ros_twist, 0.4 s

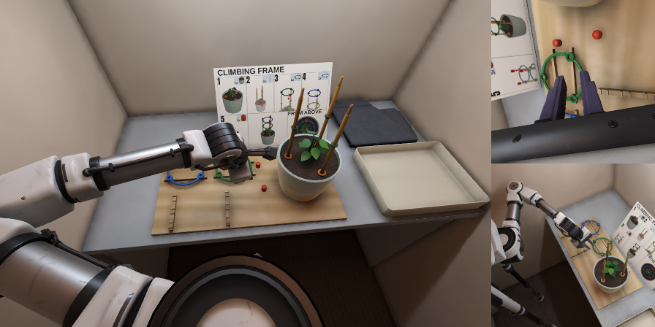R 635 -45 958, 42 -24 -88, -91 -13 -40, 20. Camera 245 -7 1462, 62 -6 -78, -10 -100 0

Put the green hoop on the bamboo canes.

twist: {linear: {x: 0.029, y: 0.067, z: -0.166}, angular: {x: 0.58, y: -0.12, z: -0.05}}
gripper: {position: 0.020}
